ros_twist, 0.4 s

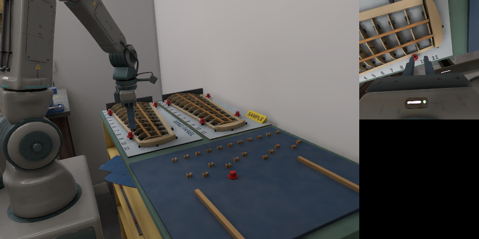R 337 223 70, 0 0 -100, -24 -97 0, 25. Base. Camera 161 -663 387, 34 88 -34, 92 -39 -7

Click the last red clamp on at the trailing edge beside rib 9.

twist: {linear: {x: 0.090, y: -0.206, z: 0.027}, angular: {x: 0.01, y: 0.00, z: 0.02}}
gripper: {position: 0.025}
cmd_vel: {linear: {x: 0.000, y: 0.000}, angular: {z: 0.000}}
